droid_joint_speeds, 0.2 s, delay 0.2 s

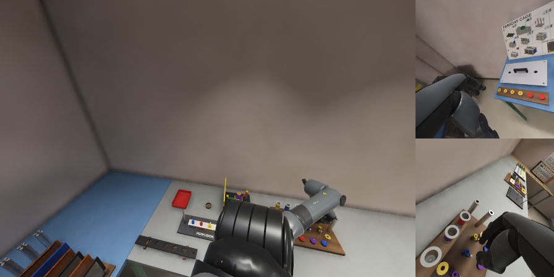R joints -11 31 135 63 149 71 -140, -260 -715 133, 15 3 -99, -97 -18 -15, 14, tips 17 32 122, 25 62 124, 6 63 123, -13 40 66. L joints 29 133 -49 144 -117 60 -67, 329 403 347, 0 1 -100, -51 -86 -1, 96, tips 17 13 122, 29 -106 123, 6 -107 125, -18 -107 121. Torso joints 813. Base. Head -68 28. Camera 85 -84 836, 34 -82 -47, -92 -38 0

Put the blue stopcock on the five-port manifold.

[-0.08, 0.05, 0.03, -0.47, -0.05, -0.35, 0.16, 0.78, 0.000, 0.000, 0.000, 0.000, 0.000, 0.000, 0.000, 0.000, 0.000, 0.000, 0.000, 0.000, 0.00, 0.00, 0.00, 0.00, 0.00, 0.00, 0.00, 0.00, 0.000, 0.000, 0.000, 0.000, 0.000, 0.000, 0.000, 0.000, 0.000, 0.000, 0.000, 0.000, 0.000, 0.000, 0.000, 0.00, 0.00, 0.00]
